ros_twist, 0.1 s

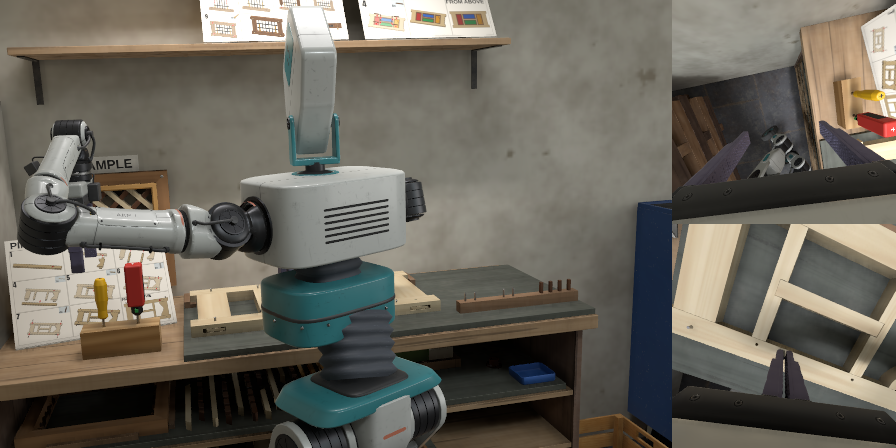R 403 -131 110, -1 -1 -100, -21 -98 1, 5. L 331 420 306, 0 0 -100, 88 -47 0, 128. Base. Camera -1072 835 620, 78 -60 -19, -62 -79 -4

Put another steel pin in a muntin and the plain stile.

right_twist: {linear: {x: 0.033, y: 0.132, z: -0.020}, angular: {x: 0.00, y: 0.00, z: 0.00}}
right_gripper: {position: 0.000}
left_twist: {linear: {x: 0.000, y: 0.000, z: 0.000}, angular: {x: 0.00, y: 0.00, z: 0.00}}
left_gripper: {position: 0.128}
cmd_vel: {linear: {x: 0.000, y: 0.000}, angular: {z: 0.00}}
